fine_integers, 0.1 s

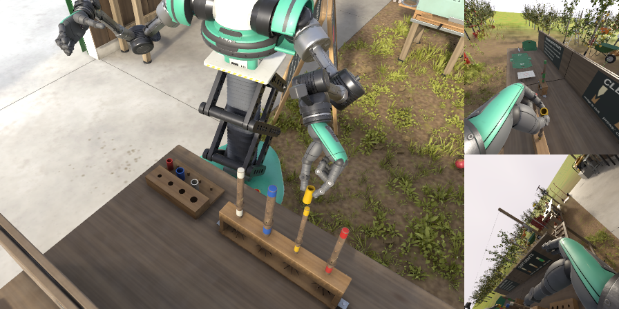R 490 -270 424, 35 94 4, 93 -34 -10, 96, tips 15 -12 123, 21 106 124, 4 106 125, -13 107 122, -28 104 102. L 651 490 351, 63 -11 -77, -18 -98 0, 4, tips 15 -34 124, 15 -61 125, 7 -44 63, -10 -42 56, -22 -42 51. Base. Camera 1144 566 953, -61 -32 -73, -47 88 0
48966,-26971,42424,-14563,-9124,-14221,9600,1493,-1203,12306,2112,10563,12425,394,10632,12533,-1256,10667,12163,-2812,10436,10223,65060,48975,35110,28886,-2551,10402,375,1521,-3389,12435,1545,-6090,12521,680,-4436,6337,-1033,-4194,5633,-2177,-4179,5101,0,0,0

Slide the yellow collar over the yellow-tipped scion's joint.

48949,-26999,42425,-14559,-9123,-14225,9600,1492,-1200,12307,2112,10562,12425,393,10631,12533,-1256,10666,12164,-2812,10435,10223,65476,49434,34376,28922,-2431,10533,0,1622,-4825,11962,1749,-4722,12039,672,-4437,6327,-1054,-4214,5616,-2104,-4097,5166,-2,-3,-3
